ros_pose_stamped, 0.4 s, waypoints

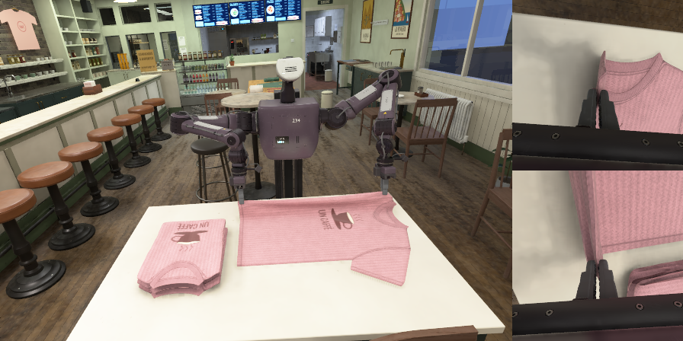R 355 -225 90, 21 1 -98, 98 6 21, 4. L 312 407 91, 21 1 -98, 98 6 21, 4. Base. Camera 1468 -55 752, -91 -8 -42, -5 100 -7
right_pose: {position: {x: 0.3546, y: -0.2253, z: 0.0905}, orientation: {x: 0.681, y: 0.725, z: 0.077, w: 0.073}}
right_gripper: {position: 0.0041}
left_pose: {position: {x: 0.3117, y: 0.4067, z: 0.0909}, orientation: {x: 0.680, y: 0.726, z: 0.075, w: 0.071}}
left_gripper: {position: 0.0037}
base: {forward: 0.0000, left: 0.0000, turn_left: 0.000}

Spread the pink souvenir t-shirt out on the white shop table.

right_pose: {position: {x: 0.3850, y: -0.2236, z: 0.1136}, orientation: {x: 0.679, y: 0.724, z: 0.089, w: 0.083}}
right_gripper: {position: 0.0017}
left_pose: {position: {x: 0.3422, y: 0.4085, z: 0.1139}, orientation: {x: 0.679, y: 0.724, z: 0.089, w: 0.082}}
left_gripper: {position: 0.0025}
base: {forward: -0.0001, left: 0.0000, turn_left: 0.000}
